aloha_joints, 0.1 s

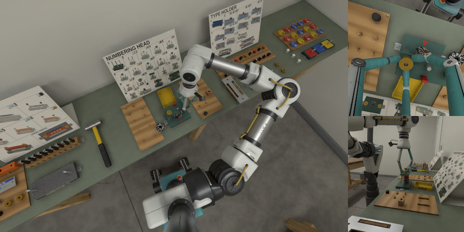R joints 126 58 -100 111 -71 98 150, 451 -212 127, -1 0 -100, 11 99 0, 24, tips 0 -18 200, 16 9 199, -16 9 200. Torso joints 250. Camera 143 -28 867, 34 -12 -93, -35 -94 0
[2.191, 1.004, -1.742, 1.932, -1.240, 1.711, 2.609, 0.14, 0.000, -0.018, 0.200, 0.016, 0.009, 0.199, -0.016, 0.009, 0.200, 0.250]

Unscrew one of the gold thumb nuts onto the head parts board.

[2.143, 1.003, -1.682, 1.932, -1.256, 1.739, 2.002, 0.05, 0.000, -0.010, 0.197, 0.008, 0.004, 0.196, -0.005, 0.003, 0.196, 0.251]
